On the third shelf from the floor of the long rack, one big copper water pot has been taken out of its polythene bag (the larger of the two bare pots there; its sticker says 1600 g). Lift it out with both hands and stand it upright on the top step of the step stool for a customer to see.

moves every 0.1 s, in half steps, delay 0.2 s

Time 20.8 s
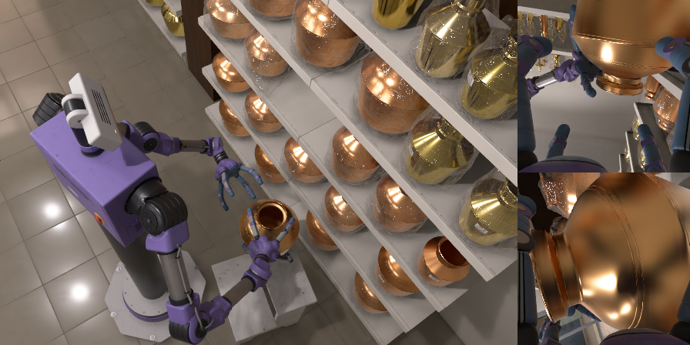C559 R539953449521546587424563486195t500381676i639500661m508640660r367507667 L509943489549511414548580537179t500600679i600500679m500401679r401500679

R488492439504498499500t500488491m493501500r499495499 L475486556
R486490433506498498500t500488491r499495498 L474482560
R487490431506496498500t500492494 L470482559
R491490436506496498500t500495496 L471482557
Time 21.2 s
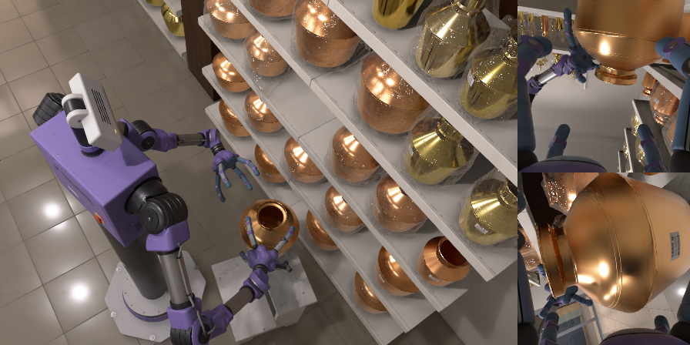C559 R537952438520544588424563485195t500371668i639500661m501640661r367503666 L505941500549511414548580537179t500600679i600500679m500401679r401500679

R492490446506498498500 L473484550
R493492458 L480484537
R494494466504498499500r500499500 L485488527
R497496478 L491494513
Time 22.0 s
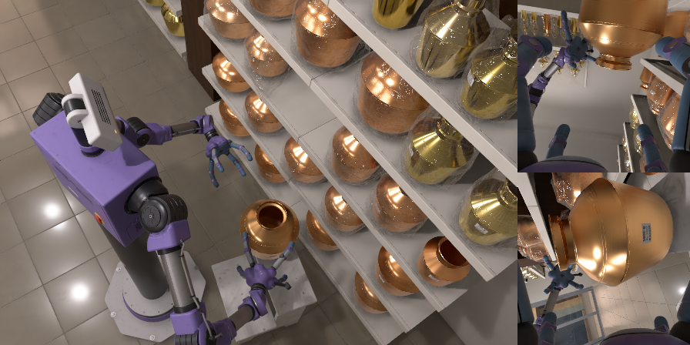C559 R534949422518539590426565486195t500364663i639500661m501641661r366500665 L498936514549511414548580537179t500600679i600500679m500401679r401500679

hold
hold
hold
hold
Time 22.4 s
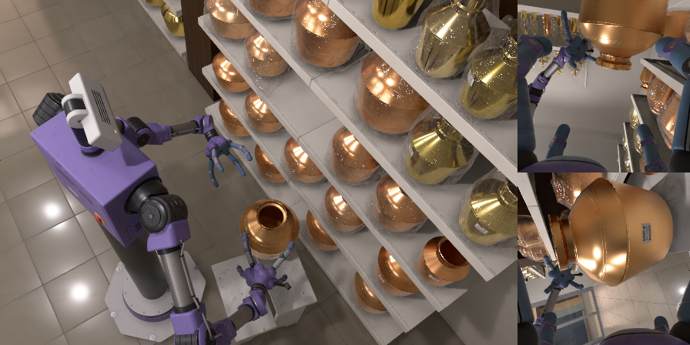C559 R534949422518539590425565486195t500363663i639500661m501641661r366500665 L497936514549511414548580537179t500600679i600500679m500401679r401500679

hold
hold
hold
hold
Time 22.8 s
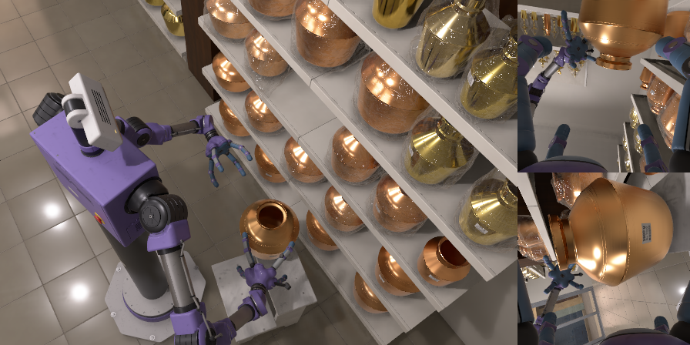C559 R534949422518539590425565486195t500363663i639500661m501641661r366500665 L498936514549511414548580537179t500600679i600500679m500401679r401500679

done
